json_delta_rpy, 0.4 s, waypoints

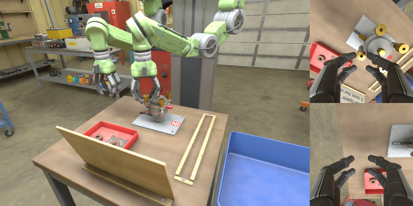R 451 -219 947, 0 0 -100, -1 100 0, 32, tips 18 -24 146, 18 24 147, -18 24 146, -18 -24 147. L 461 -22 956, 0 0 -100, -56 83 0, 24, tips 19 20 147, 18 -20 147, -18 -19 146, -18 20 147. Base. Camera 973 296 1251, -77 -42 -47, -45 89 -5

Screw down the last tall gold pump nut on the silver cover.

{"right": {"position": {"x": 0.2, "y": -0.1, "z": 0.0}, "thumb": {"thumb_x": 0.3, "thumb_y": -0.5, "thumb_z": 0.4}, "index": {"index_x": 0.0, "index_y": 0.5, "index_z": 0.3}, "middle": {"middle_x": 0.0, "middle_y": 0.1, "middle_z": -0.1}, "ring": {"ring_x": 0.0, "ring_y": 0.1, "ring_z": 0.0}}, "left": {"position": {"x": -8.2, "y": 6.1, "z": -0.7}, "rotation": {"roll": 0.1, "pitch": 0.1, "yaw": 36.0}, "thumb": {"thumb_x": 0.0, "thumb_y": 0.1, "thumb_z": 0.0}, "index": {"index_x": 0.0, "index_y": 0.4, "index_z": -0.4}, "middle": {"middle_x": 0.0, "middle_y": -0.5, "middle_z": 0.2}, "ring": {"ring_x": 0.0, "ring_y": -0.1, "ring_z": -0.1}}, "base": {"forward": 0.0, "left": 0.1, "turn_left": 0.0}}
